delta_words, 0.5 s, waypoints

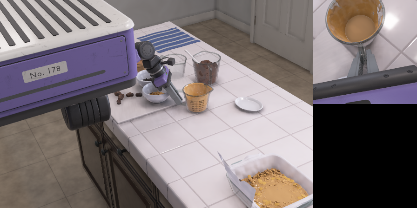R 30 956 1611, 50 86 -6, -12 0 -99, 11. Camera 996, -3 51 86, 100 7 0

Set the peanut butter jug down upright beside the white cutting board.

R up 3 near 1 tipaway 0 open 44
